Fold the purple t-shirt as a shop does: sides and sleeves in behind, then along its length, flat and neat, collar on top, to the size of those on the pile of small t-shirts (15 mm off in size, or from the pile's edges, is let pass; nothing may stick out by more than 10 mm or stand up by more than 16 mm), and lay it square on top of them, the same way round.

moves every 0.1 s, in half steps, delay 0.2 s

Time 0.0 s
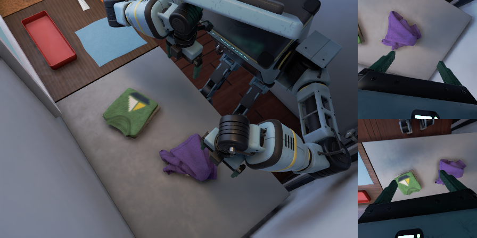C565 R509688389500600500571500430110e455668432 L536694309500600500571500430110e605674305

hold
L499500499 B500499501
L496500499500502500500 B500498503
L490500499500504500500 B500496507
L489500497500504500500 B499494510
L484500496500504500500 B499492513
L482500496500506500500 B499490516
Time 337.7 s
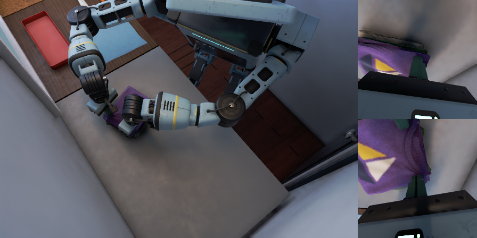C565 R437747372506600497445500416003e412699448 L461746356485598509446500416000e546694351

R497498497
R496498496
R494500494
R494500494
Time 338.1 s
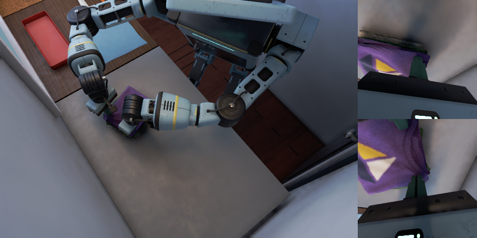C565 R437746372506600497445500416003e412699448 L461746356485598509446500416000e546694351

R493500493
R493500493
R494502494
R496502496
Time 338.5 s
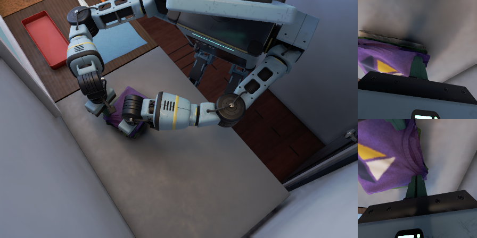C565 R436746371506600497445500416003e413699447 L461746356485598509446500416000e546694351

R496500499
hold
R499500499
hold
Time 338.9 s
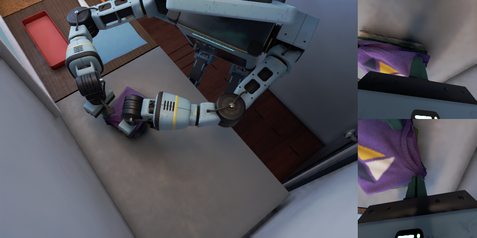C565 R435746370506600497445500416003e413699446 L461746356485598509446500416000e546694351

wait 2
R501502501 L499502499
R503502503 L499500499
R503502506 L499496499
R504502507 L499494499
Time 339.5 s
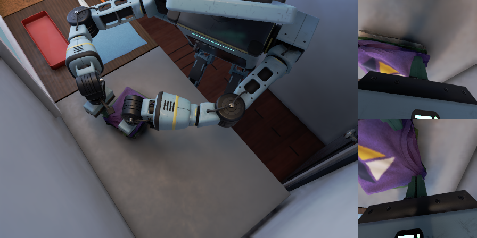C565 R435746370506600497445500416003e413699446 L461746356485598509446500416000e546694351

R504502507 L500492500
R506502506 L500490500
R506502506 L500490500
R504502507 L500490500
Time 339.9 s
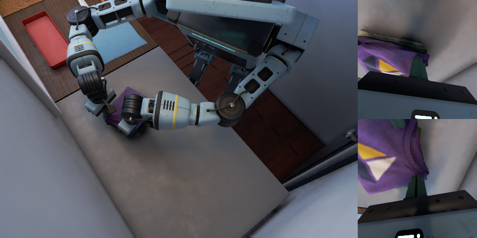C565 R436746371506600496445500416003e413699448 L461744356485598509446500416000e546693351

R503502506 L500492500
R504500504 L500494500
hold
hold
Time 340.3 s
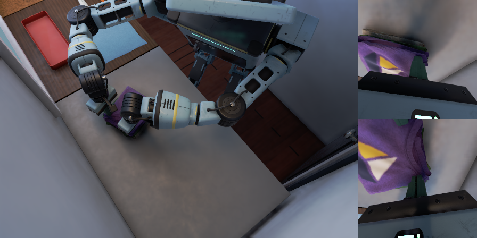C565 R437746372506600496445500416003e412699448 L461743356485599509446500416000e546692351

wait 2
R500502500500498500521
hold
R501500501500500500500
hold
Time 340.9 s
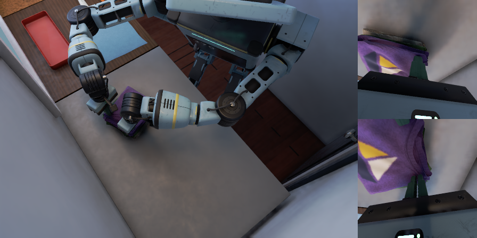C565 R437746373506600496446500416013e412699449 L461742356485599509446500416000e546692351

hold
R501500501
R500498503
R501498504
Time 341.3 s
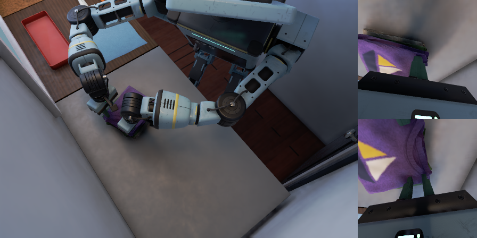C565 R437746373506600496446500416024e412699449 L461742356485598509446500416000e546692351

hold
R503500503
hold
hold
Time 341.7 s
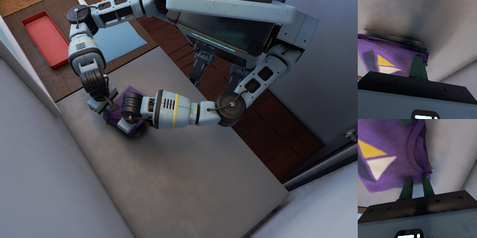C565 R437746373506600496446500416024e412699449 L461742356485598509446500416000e546692351

hold
R500490500499500499500 L501494501
R500480500 L503486503
R501470501499500496500 L503476506
R504464501496500493500 L503472508
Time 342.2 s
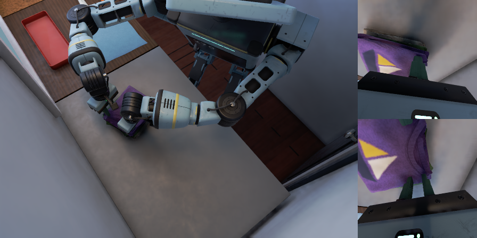C565 R438744374506600496446500416024e412699450 L461741356485599509446500416000e546692351

R507462504493500490500 L504470515
R511466511493500490500 L507472521
R517468520494500489500 L510472527e507482493
R520470522493500487500 L513474530e508482491
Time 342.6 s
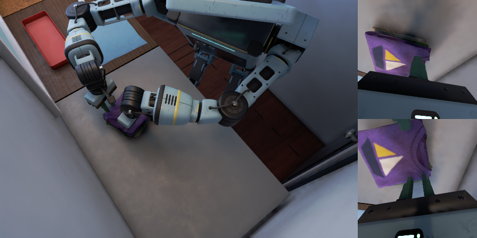C565 R439737374512599492446500416024e411697451 L462735359485599509446499416000e547689350

R520478519493500490500e495490528 L512478525
R516486518496500493500e496490521 L509486520
L506492511
R503500503
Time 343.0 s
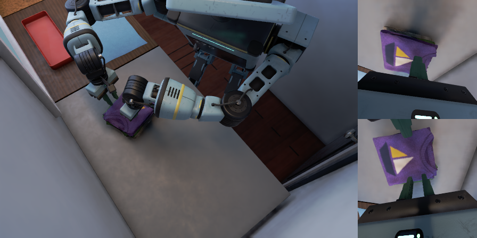C565 R443731379519597487445500416024e410695457 L464730365485599509446499416000e548686348

hold
hold
R509500511499500501504 L506500514499500501528
R519500527 L516500529
R530502541497500503500 L529502542496500501500
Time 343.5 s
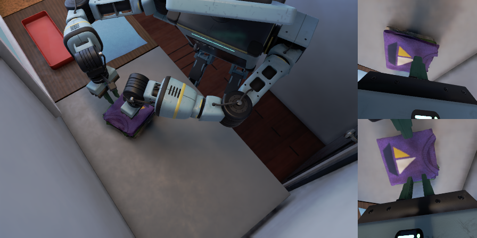C565 R444731380520597487445500416024e410694459 L465730366485599509446500416000e548686348

R539504549494500503500 L535504550493500502500
R542506552493500504500 L536506552493500502500
R539510549493500504500 L536508549493500502500e511496491
R537520548494500503500 L535518545493500502500e508498494
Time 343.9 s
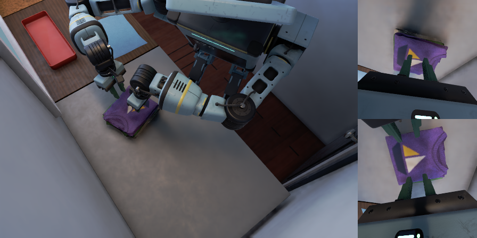C565 R449731386519597485445497416028e409694466 L469730373484599506446497416028e551686345

R536526543496500501500 L532526542494500500500e507506496
R529528534497500503500 L525528532497500500500
R519524524 L519524521497500500500
R510514513 L510514510
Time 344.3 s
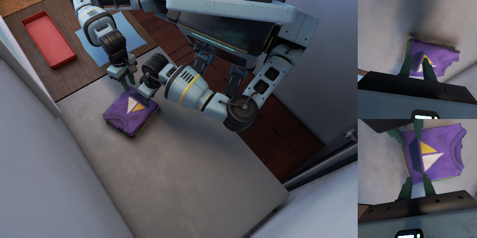C565 R458735398516597479446491417028e409693474 L478734384483598500446490416028e553687344

hold
hold
hold
R500504500 L500504500
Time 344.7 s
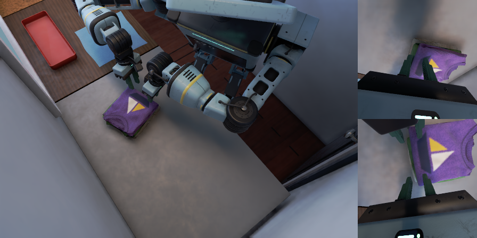C565 R461738401515597479446490417028e409694476 L480737387482598499446489416028e553688344

R500510500 L500510500
R499518499 L500516500
R499522499 L499520499
R500522500 L499522499
R500522500 L499524499
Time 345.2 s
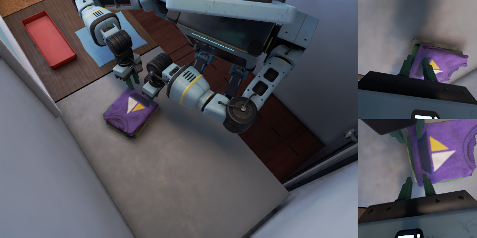C565 R461740401515597479446490417028e410695476 L480739387483598499446489417028e553689344

R499522499 L499522499
R500522497 L499520499
R500518497 L501518499
R500512500 L501514499
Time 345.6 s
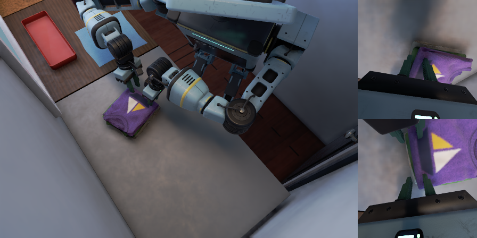C565 R460745401515597479446490417028e410697477 L480744386483598499446490416028e553692344

R499506499 L500508500
hold
hold
R499504501
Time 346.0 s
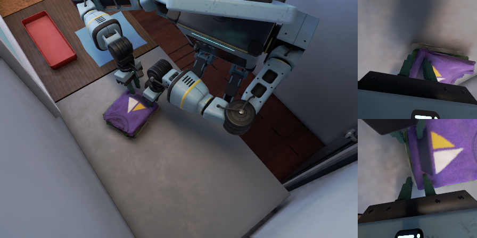C565 R461748401515597479446490417028e410697477 L480747386482598499446489417028e554694344

R499504501500500500497 L499502499500500500497
R499504499
R497504497501500499497 L499504499501500499497
L500504497
R499502499501500499497 L499502499500500500497
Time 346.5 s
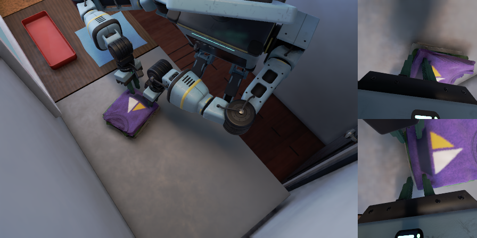C565 R460748400514597478446489417025e410697477 L480747386482598498446489417025e554694344

R497504497 L497502497500500500500
R499504499500500500497 L497504497501500499497
R499504499
R499504499501500499497 L500504497501500499497
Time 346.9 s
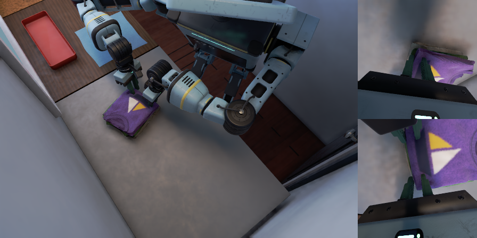C565 R460748400515597479446490416020e410698477 L480747386482598499446489417020e554694344

R499504499 L499504496
R499504499503500500497 L497504497500500500497
R497504497 L497504497
R497504497501500499497 L499504496501500499497
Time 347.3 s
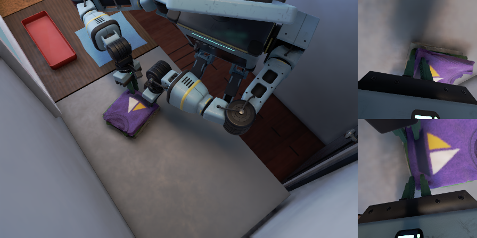C565 R460748399515596478446490416015e410698477 L479747385483599499446490417015e554694344

R497504497 L499504496
R497504497500500500497
R497504497 L497504494
R496504496
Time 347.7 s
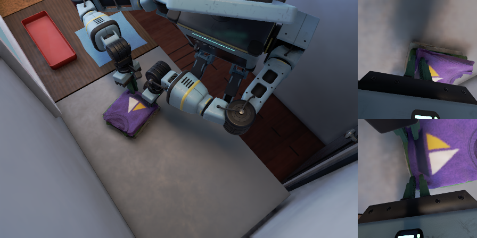C565 R459748399516597479446491416011e410698476 L479747385483599500446491417012e554694344

L497504494
R497504494501502499500 L497506494
R497504494 L496506493
R496504496
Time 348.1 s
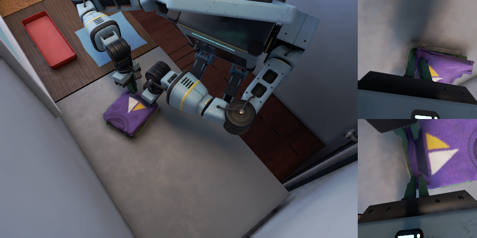C565 R459748399516597479446491416008e410698476 L479746385483599500446491417012e554694344

R496504496 L496504493
R496504496
L497504494500500500497
R497504497501500501500
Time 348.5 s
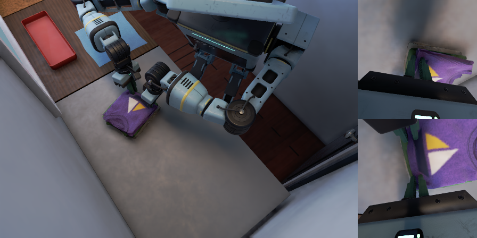C565 R459748398516597480445491417008e410698476 L479747384483599500446491417012e554694344

hold
hold
R497504497500500500497
hold
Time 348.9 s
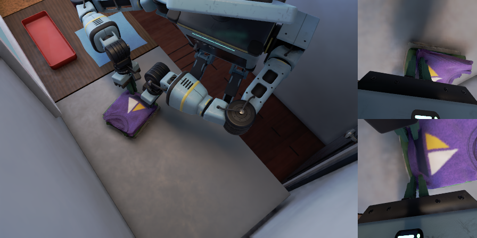C565 R459748398516597480446492416008e410698475 L478746384483599500445491417009e554694344

hold
hold
R497502497 L499504499500498500495
R497500500 L499500499501498499495
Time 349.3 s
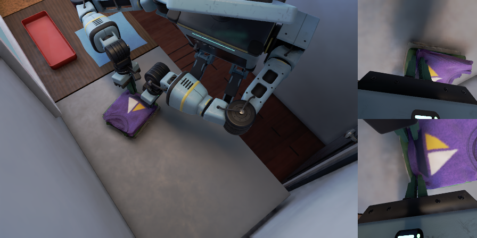C565 R459748398516597480446492416005e410698475 L478746384483599500445491417009e554694344

R497496500501500499490 L499496499
R497494500 L497496500501500499500
R499494501503500500500 L499496501
R497496503503500500500 L499496504501500499500
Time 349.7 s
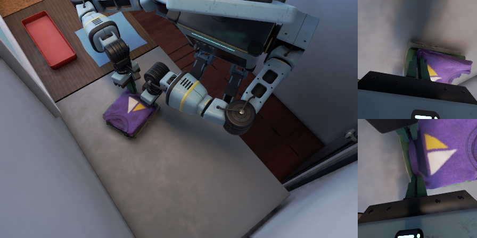C565 R459747398517597480446492416003e410698475 L478746384484599501446492416006e554694344

R497498503503500497500 L499496507503500497500
R496498507503500497500 L497498509503500497500
R497500509504500499500 L497500509504500499500
R497500509504500499500 L497500511504500499500
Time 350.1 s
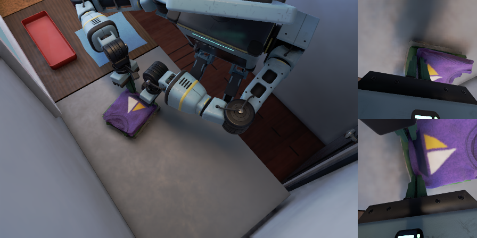C565 R458746399518597482446495416003e410697475 L478745385485599502446494416006e553694345

R496500507 L497500511
R496500507501500499500 L499500510503500497500
R499500507503500497500 L500500508
R500500506 L500500506
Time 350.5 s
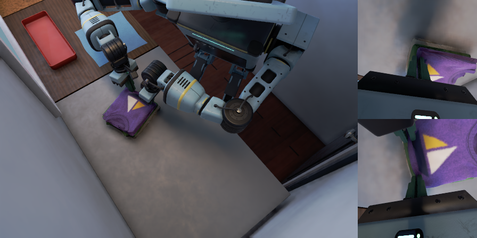C565 R457746400519597484446497416003e410697476 L477745387486599505446496416006e552694346

hold
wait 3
L500502500
R500502503503500500500 L500502500503500500500
R501502504
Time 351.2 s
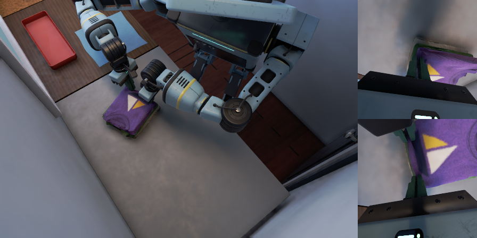C565 R457746401520597485446498416003e410696477 L477745388487599505446498416006e551694346

R503502503 L500502500501500499500
R503502503501500499500
R501502504 L501502501501500499500e501496499
Le503494497
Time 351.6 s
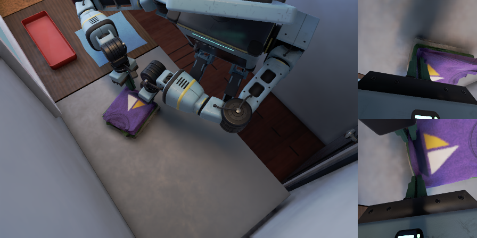C565 R458746402520597486446499416003e410697477 L477745388488599507446499416006e551695346

R501500501
hold
hold
hold
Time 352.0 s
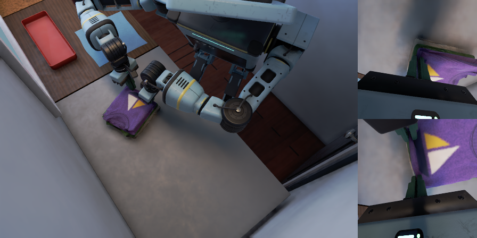C565 R458746402520597487446500416003e410697477 L478745388488599507446500416006e551694346

R500500500500500500517 L500502500500500500514
hold
hold
hold
hold
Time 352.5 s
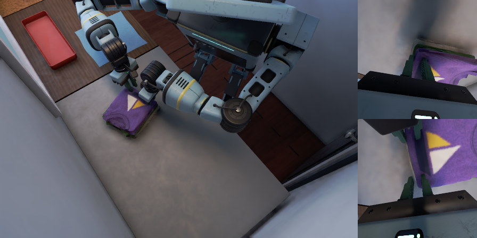C565 R458746402520597487446500416020e410697477 L478745388488599507446500416020e551694346

hold
R500490500 L500488500
R501478501 L500476500
R501472501 L501472501
R500474503e499484499 L501474501
L501484501
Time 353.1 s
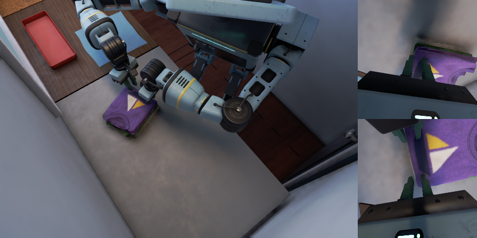C565 R458743402520597487446500416020e410696477 L478742388488599507446500416020e551693346

R500496500
hold
hold
R493486485500500500504 L493488487501500501504
R485474472 L487476476503500503500
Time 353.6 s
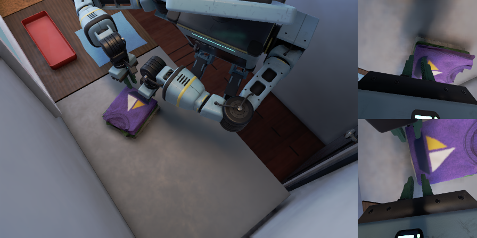C565 R458740403520597487445500416020e409694477 L478739388488599507446500416020e551691346

R481472465 L484470471504500504500
R480474466 L481472471
R478472468 L480472469500500503500
R480474469 L480476469
